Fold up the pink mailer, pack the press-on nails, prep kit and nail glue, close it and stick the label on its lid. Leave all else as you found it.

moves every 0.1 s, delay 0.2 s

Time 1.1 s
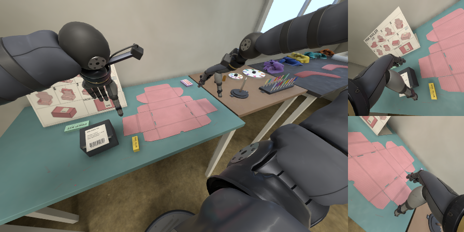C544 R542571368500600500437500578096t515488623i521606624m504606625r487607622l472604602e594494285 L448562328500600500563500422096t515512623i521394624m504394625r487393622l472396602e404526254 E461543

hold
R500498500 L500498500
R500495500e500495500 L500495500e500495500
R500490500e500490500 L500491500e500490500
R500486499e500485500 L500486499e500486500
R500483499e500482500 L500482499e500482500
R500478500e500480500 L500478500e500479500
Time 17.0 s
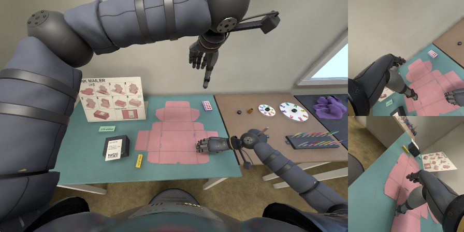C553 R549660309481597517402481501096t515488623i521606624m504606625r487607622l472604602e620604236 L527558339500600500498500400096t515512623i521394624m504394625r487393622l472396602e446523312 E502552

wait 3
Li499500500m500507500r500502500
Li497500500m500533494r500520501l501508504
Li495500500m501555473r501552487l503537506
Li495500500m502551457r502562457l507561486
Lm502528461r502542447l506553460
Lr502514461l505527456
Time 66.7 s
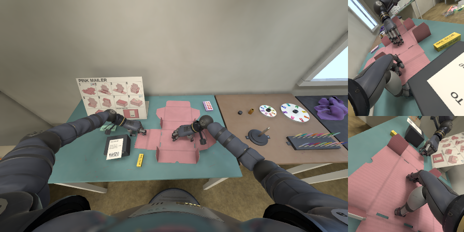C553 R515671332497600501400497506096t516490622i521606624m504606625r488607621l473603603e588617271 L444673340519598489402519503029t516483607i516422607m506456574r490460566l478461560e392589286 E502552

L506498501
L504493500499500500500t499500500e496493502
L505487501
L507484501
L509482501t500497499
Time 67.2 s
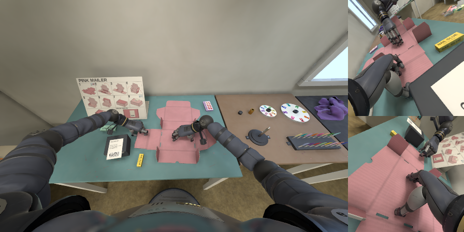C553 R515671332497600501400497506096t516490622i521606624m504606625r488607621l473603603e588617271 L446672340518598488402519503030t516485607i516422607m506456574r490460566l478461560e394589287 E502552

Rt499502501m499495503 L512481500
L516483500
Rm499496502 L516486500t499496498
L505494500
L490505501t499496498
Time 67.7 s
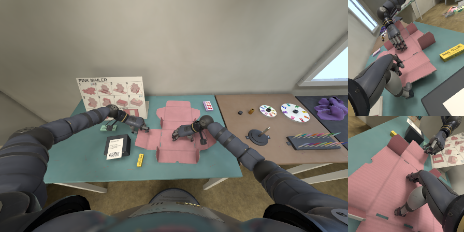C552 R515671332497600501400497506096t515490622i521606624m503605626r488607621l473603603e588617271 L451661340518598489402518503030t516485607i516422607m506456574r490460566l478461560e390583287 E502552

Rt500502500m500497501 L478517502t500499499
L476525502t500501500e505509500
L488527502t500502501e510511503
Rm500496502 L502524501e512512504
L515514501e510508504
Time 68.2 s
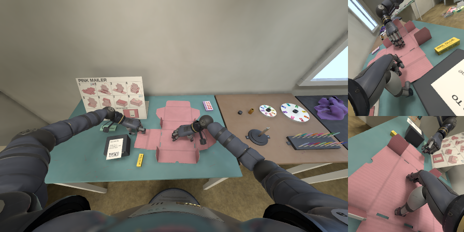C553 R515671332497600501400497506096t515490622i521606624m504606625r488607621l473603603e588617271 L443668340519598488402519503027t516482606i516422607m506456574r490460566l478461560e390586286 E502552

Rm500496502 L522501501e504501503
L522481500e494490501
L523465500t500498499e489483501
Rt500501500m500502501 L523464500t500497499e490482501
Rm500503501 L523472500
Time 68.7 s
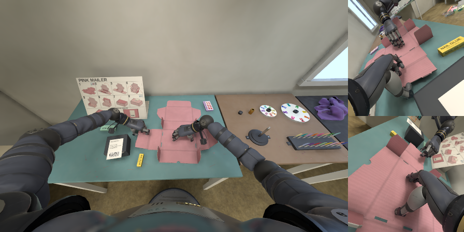C553 R515670332497600501400497506096t515491622i521606624m504602626r488607621l473603603e589617271 L450668340518598488402519503031t516486608i516422607m506456574r490460566l478461560e393587288 E502552

Rt501501500m500504501 L520476500t499497499
L519477501
Rm500504501 L522479501
Rm500505500 L526482501501500500500
L527484501e504492508
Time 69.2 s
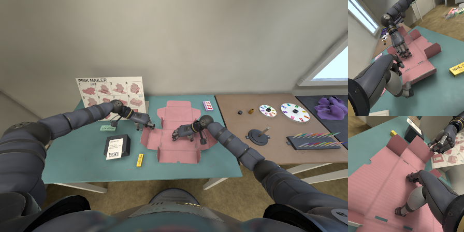C553 R515671332497600501400497506096t515492622i521606624m504603626r488607621l473603603e588617271 L462651339518598488402519503028t516483607i516422607m506456574r490460566l478461560e389579289 E502552

Rm500506500 L527485500501500499500e505492509
Rm500506500 L527489500
Rt501500500m500507500 L527494500501500500500
L528497501
Rt502499500m500508500 L529498501501500500500
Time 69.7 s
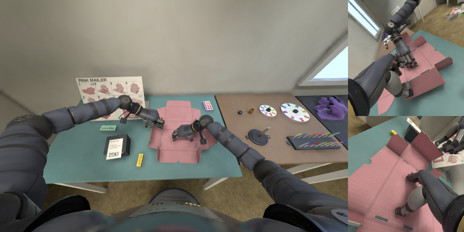C553 R515670332498600501400498506096t515492622i521606624m504604625r488607621l473603603e588617271 L475644339518598490402519503028t516483606i516422607m506456574r490460566l478461560e392576293 E502552

L534503500501499499500
Rm500509500 L537508500502499500500t500501500e521503514
L534511500e523501515
L528512501502500501500e520503511
Rm499506500 L518511501502500501500
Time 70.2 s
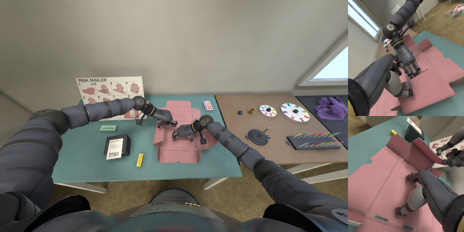C553 R515670332498600501400498506096t515493622i521606624m504605625r488607621l473603603e588617271 L493645338518598493402518503028t516483606i516422607m506456574r490460566l478461560e401578300 E502552

L508506501
Rm499505500 L493499501501499500500t500501500
Rt502499500m499504500 L480492502
L474488502
Rm499501500 L474488502
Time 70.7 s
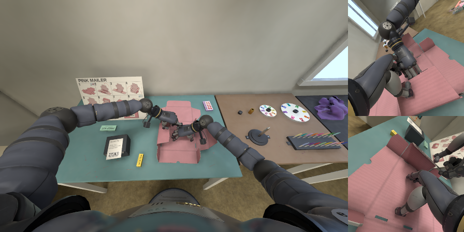C553 R515671332498600501400498506096t515492622i521606624m504610625r488607621l473603603e587617271 L497647338517599496401517503028t516483607i516422607m506456574r490460566l478461560e406578302 E502552

Rt503500500m500501500 L472494503
Rm499500500 L469499503t500501500e482496488
Rm500499501 L467501503e482496487
Rm500498501 L467501503e484498487
L469506502e486500487
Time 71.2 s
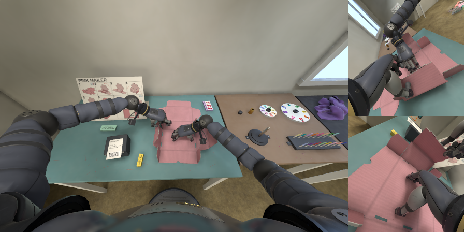C553 R515671332498600501400498506096t515492622i521606624m504610624r488607621l473603603e588617271 L482643339517598496401517503029t516484607i516422607m506456574r490460566l478461560e395575296 E502552

Rm500497501 L471511502
L472513502t500499500
Rm500496502 L473511503
Rm500495502 L474508502500501502500
L475501503500500504500
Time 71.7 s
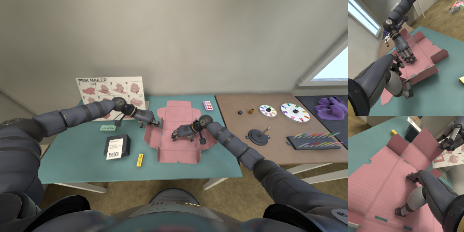C553 R515671332498600501400498506096t516491622i521606624m504610624r488607621l473603603e588617271 L465647339517598496402517503029t516484607i516422607m506456574r490460566l478461560e388576289 E502552

Rm500494502 L481484505
L489470510499500503500e495482502
Rm500493502 L505475524498501505500e512484519
L520487539498501507500e531492534
L529496546497500508500e545497541
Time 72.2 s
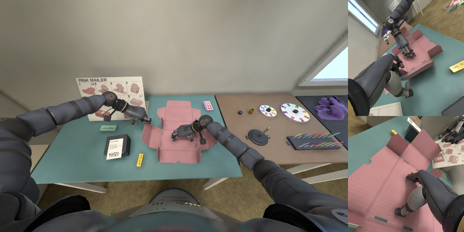C552 R515671332498600501400498506096t516491622i521606624m504609625r488607621l473603603e588617272 L455640343512599496401512503029t516483607i516422607m506456574r490460566l478461560e384572287 E502552

Rm500492503 L529500542496500508500
Rt503501501 L518501525497500505500
Rm500491503 L506500508
hold
Rm500491502 L499501501
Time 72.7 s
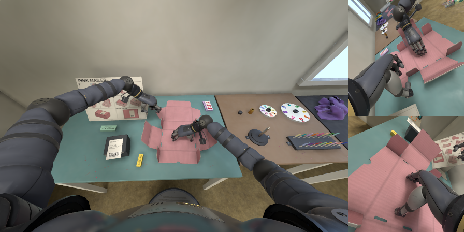C553 R514671331498600501400498506096t516491622i521606624m504609625r488607621l473603603e587617271 L466638360500599490400501503029t516483607i516422607m506456574r490460566l478461560e403570304 E502552

Rm500491502
hold
Rm500491502
hold
Rm500490502 L503503504499500500500
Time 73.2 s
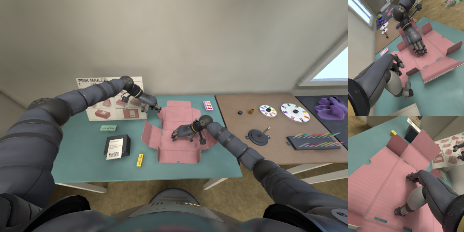C553 R514671332498600501400498506096t516490622i521606624m504608625r488607621l473603603e587617271 L466638360500600490400501503029t516483607i516422607m506456574r490460566l478461560e404570304 E502552

L514510514496500501500
L525516523493500501500
L522514519493500501500
L511506508
L501501502
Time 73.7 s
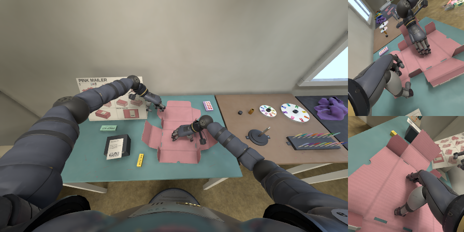C553 R514671332497600501400497506096t516490622i521606624m504607625r488607621l473603603e588617271 L473642366500599483400501503029t516483607i516422607m506456574r490460566l478461560e416573309 E502552

Rm500489502
hold
hold
hold
Rm501489502 L501501501
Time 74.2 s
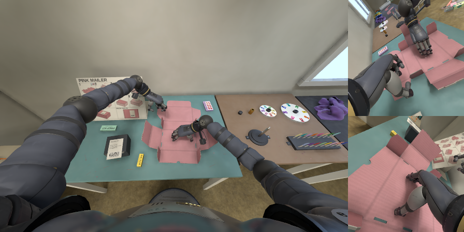C553 R514671332498600501400498506096t516490622i521606624m504607625r488607621l473603603e588617271 L474643367499598482400500503029t516483607i516422607m506456574r490460566l478461560e422574311 E502552

hold
hold
Rt502502500 L501501502
hold
Rm500488502 L501501501
hold
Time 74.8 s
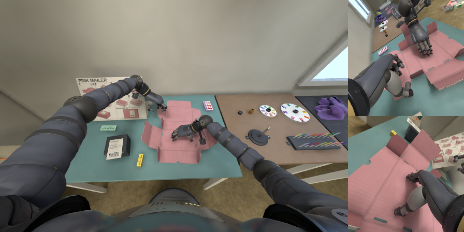C553 R514671332498600501400498506096t517490622i521606624m504607625r488607621l473603603e587617271 L474643367499598482400500503029t516483607i516422607m506456574r490460566l478461560e423574311 E502552

hold
hold
Rm501487502
hold
hold
hold
hold
Rm501486502
Rt501502501
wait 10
Rm501486503
hold
Rt501502500
hold
hold
hold
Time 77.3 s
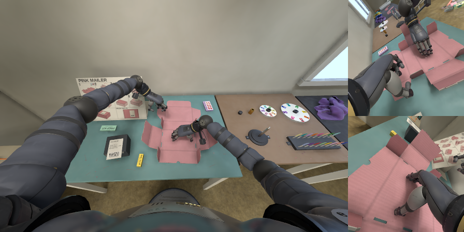C553 R514671332497600501400497506096t516490622i521606624m504607625r488607621l473603603e587617271 L474643367499598482400500503029t516483607i516422607m506456574r490460566l478461560e423574311 E502552

hold
Rt500502500m500485502
hold
hold
hold
Rm501485502
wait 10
Rm501484502
hold
hold
hold
hold
hold
Rm502484502
Rt500503501
hold
hold
hold
hold
hold
Rt499503500
hold
Rm501487502
hold
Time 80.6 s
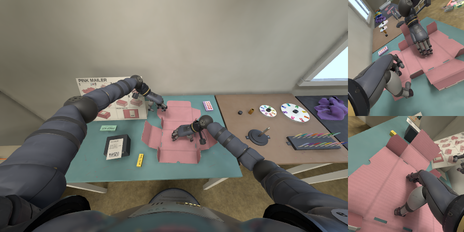C553 R514671332497600501400497507096t516490622i521606624m505604625r488607621l473603603e588617271 L474643367499598482400500503029t516483607i516422607m506456574r490460566l478461560e423574311 E502552

Rm500490502
Rm500492502
hold
Rm501493502
Rm501494502
Rm501495502
Rm501496502
Rm501497502
hold
Rm501498502
Rt499501501m501499502
hold
Rm500500502
Rm500501501
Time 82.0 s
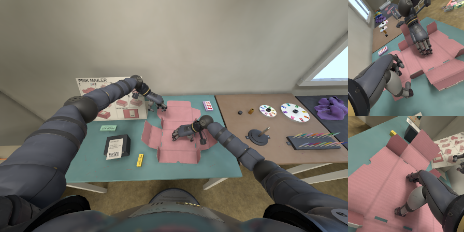C553 R515671332497600501400497507096t516491622i521606624m504603626r488607621l473603603e588617271 L474643367499598482400500503029t516483607i516422607m506456574r490460566l478461560e422574311 E502552

Rm500502501
hold
Rm500503501
hold
Rm501504501 Lt500501500i500500501
Rm501505500 Lt501503506i500495508m500500507r500501502
Lt504512514i501485516m499495527r500502518l501502510
Rm500506500 Lt498521516i502475515m498469546r498481546l500495533
Rm500506500 Lt497524509i504482508m498446541r497450552l496466547
Lt498517502i505493501m499450522r498438534l491438533
